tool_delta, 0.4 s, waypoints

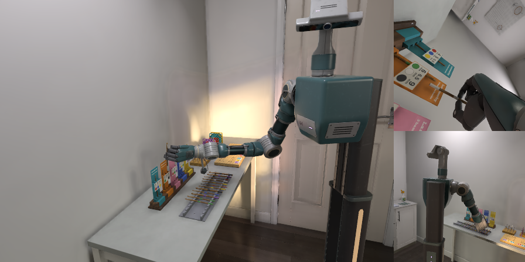R -172 399 1086, -93 -7 36, -35 -7 -93, 0, tips 17 35 106, 19 53 108, 6 43 70, -10 41 62, -22 39 56. Base. Camera 625, -1 26 97, 100 5 0

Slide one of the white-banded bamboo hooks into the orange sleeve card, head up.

R509501514499499503500t500502499i500499500m500500500r500501501l500500500 B500500500
